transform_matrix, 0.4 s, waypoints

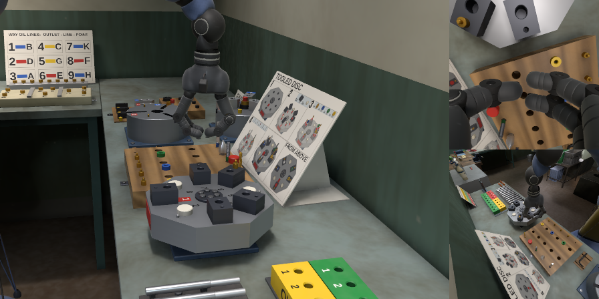R 526 -651 976, -2 2 -100, -72 70 3, 3, tips 0 -14 158, 15 12 160, -15 12 160. Camera -167 -1609 1356, 59 74 -33, 79 -61 3
matrix: -0.698 -0.716 -0.023 0.526 -0.716 0.698 0.017 -0.651 0.003 0.028 -1.000 0.976; gripper: 0.003; thumb: 0.000 -0.014 0.158; index: 0.015 0.012 0.160; middle: -0.015 0.012 0.160

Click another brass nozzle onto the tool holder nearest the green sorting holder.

matrix: -0.512 -0.858 -0.031 0.498 -0.859 0.512 0.021 -0.488 -0.002 0.038 -0.999 0.954; gripper: 0.004; middle: -0.015 0.011 0.160
